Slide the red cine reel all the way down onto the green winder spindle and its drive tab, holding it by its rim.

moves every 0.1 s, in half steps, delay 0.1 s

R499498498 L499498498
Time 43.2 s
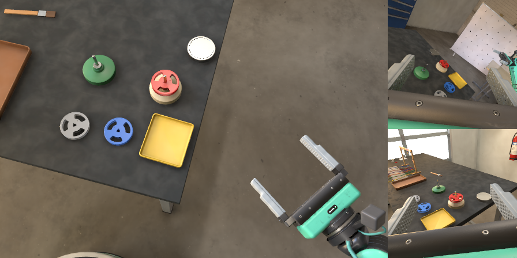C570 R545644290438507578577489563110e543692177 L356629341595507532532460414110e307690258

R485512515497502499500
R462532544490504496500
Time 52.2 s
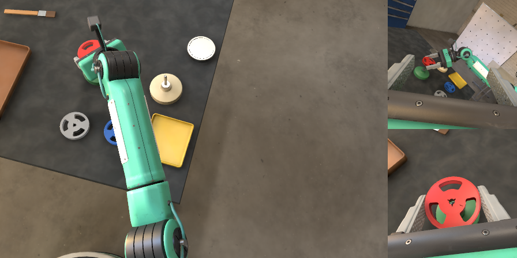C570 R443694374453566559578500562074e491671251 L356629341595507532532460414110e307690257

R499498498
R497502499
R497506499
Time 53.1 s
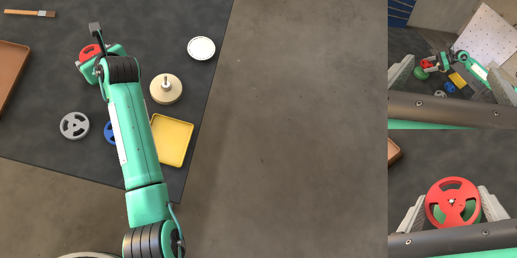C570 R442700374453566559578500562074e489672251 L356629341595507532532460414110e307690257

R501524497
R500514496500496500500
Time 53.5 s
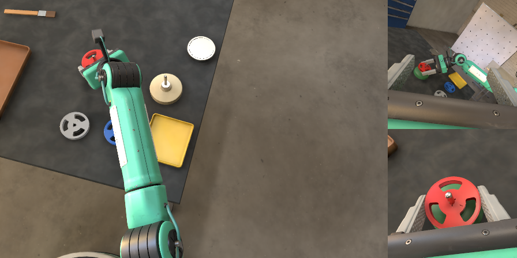C570 R442706374453566559578500562074e488673250 L356629341595507532532460414110e307690257

R498502496500478500500
R500500496
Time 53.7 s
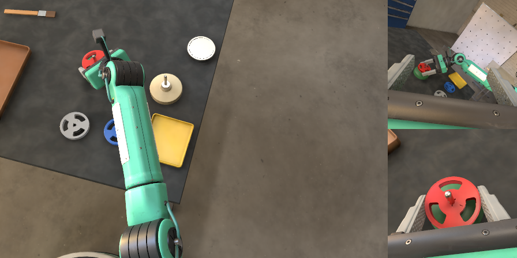C570 R442707374449566555573500568074e488671252 L356629341595507532532460414110e307690257

R501504497502500499500
R501506497500508500500
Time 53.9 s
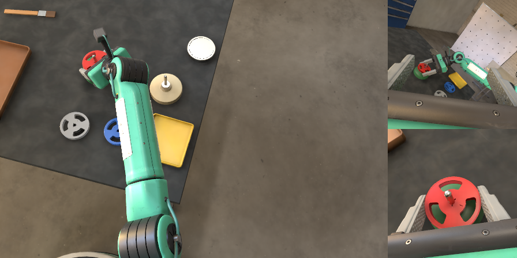C570 R442707374446566552569500572074e488669253 L356629341595507532532460414110e307690257

hold
hold
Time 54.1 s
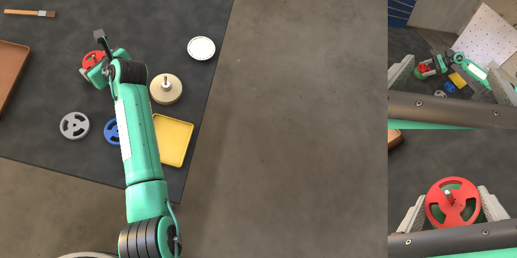C570 R442707374447566554571500570074e488670252 L356629341595507532532460414110e307690257

hold
hold
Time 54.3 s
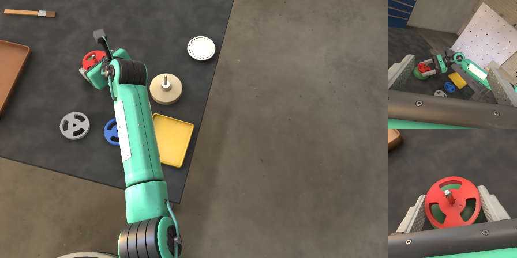C570 R442707374447566554571500570074e488670252 L356629341595507532532460414110e307690257

R500504496500500500520
hold
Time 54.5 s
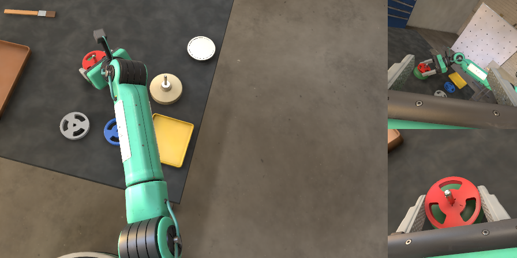C570 R442707374447566554571500570074e488670252 L356629341595507532532460414110e307690257

R501502497
hold
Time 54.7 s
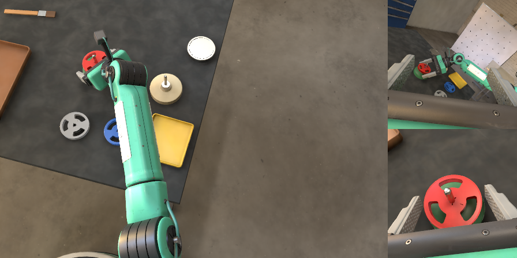C570 R442708374447566554571500570094e488671252 L356629341595507532532459414110e307690257

R511480489502500499516
R522452475e526518485
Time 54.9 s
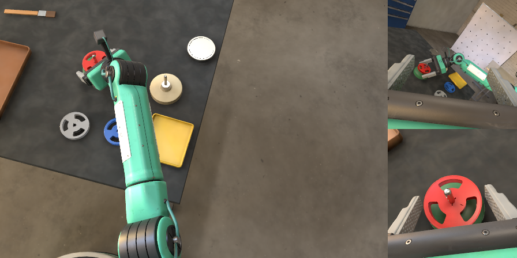C570 R442708374447566554571500570105e488671252 L356629341595507532532460414110e307690257

R531428465500500500500
R534414462
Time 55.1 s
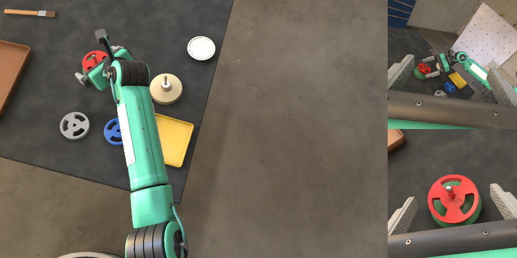C570 R445702371448566554572499570110e491673250 L356629341595507532532460414110e307690257

R529412466
R525416472
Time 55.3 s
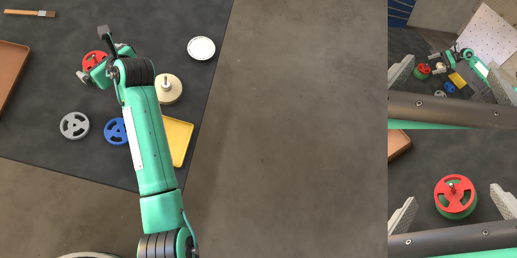C570 R448693367448566554572499570110e496674248 L356629341595507532532460414110e307690257

R516438480
R508470488
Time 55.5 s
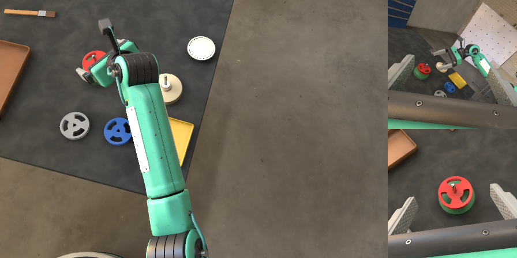C570 R451685365448566554572499570110e500674247 L356629341595507532532460414110e307690257

R502492495
hold
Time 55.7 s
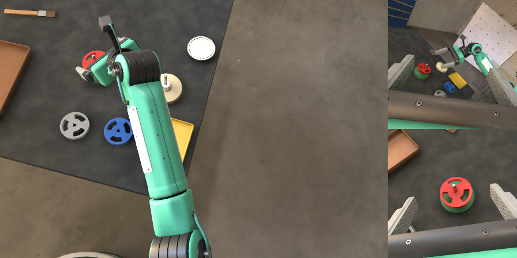C570 R451683364448566554572500570110e502673247 L356629341595507532532460414110e307690257

hold
hold
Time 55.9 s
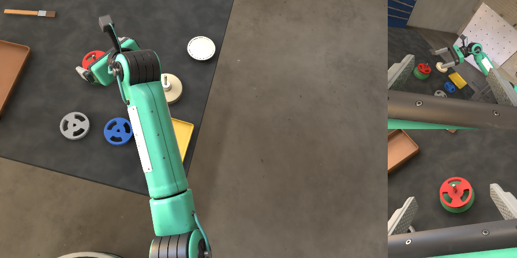C570 R451683365448566554572500570110e502673247 L356629341595507532532460414110e307690257

hold
hold
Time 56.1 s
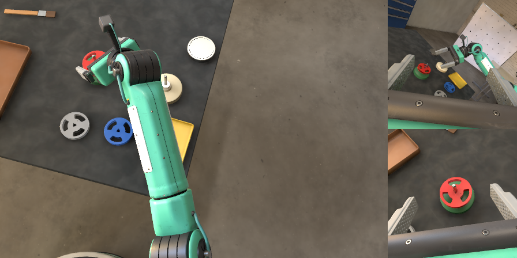C570 R451683364448566554572500570110e502673247 L356629341595507532532460414110e307690257

hold
hold
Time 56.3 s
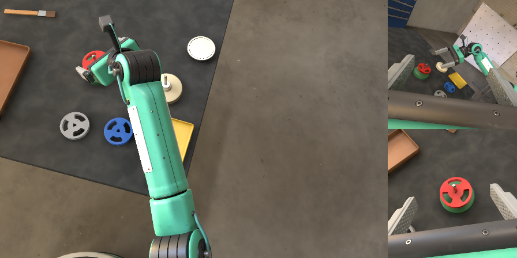C570 R451683364447566554572500570110e502673247 L356629341595507532532460414110e307690257

hold
hold
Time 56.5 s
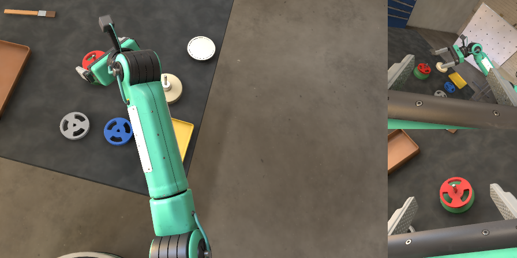C570 R451683364447566554572500570110e502673247 L356629341595507532532460414110e307690257

done
